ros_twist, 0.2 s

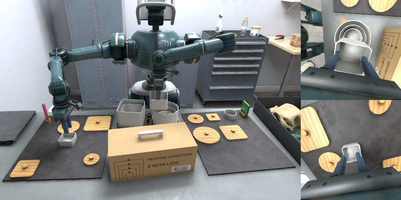R 447 -436 92, 0 1 -100, 100 -5 0, 31. L 319 0 180, 0 1 -100, 100 -10 0, 66. Base. Camera 1257 -84 696, -87 4 -49, 4 100 0

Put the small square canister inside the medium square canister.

right_twist: {linear: {x: 0.011, y: -0.047, z: -0.032}, angular: {x: 0.00, y: 0.00, z: 0.00}}
right_gripper: {position: 0.031}
left_twist: {linear: {x: -0.035, y: -0.231, z: 0.003}, angular: {x: 0.02, y: -0.02, z: -0.06}}
left_gripper: {position: 0.068}
cmd_vel: {linear: {x: 0.000, y: 0.000}, angular: {z: 0.00}}
